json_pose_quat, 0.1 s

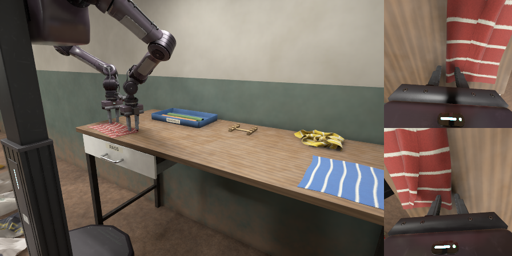R 340 -73 869, 0 0 -100, 98 -19 0, 33. L 380 134 869, 0 0 -100, -98 19 0, 33. Base. Camera -428 -956 1202, 80 53 -28, 56 -83 0
{"right": {"position": [0.340, -0.073, 0.869], "rotation": [0.000, 0.771, 0.637, -0.003], "gripper": 0.033}, "left": {"position": [0.380, 0.134, 0.869], "rotation": [0.003, 0.638, -0.770, -0.001], "gripper": 0.033}, "base": [0.000, 0.000, 0.000]}

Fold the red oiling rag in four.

{"right": {"position": [0.339, -0.073, 0.862]}, "left": {"position": [0.378, 0.134, 0.866], "rotation": [0.002, 0.637, -0.771, 0.000]}}
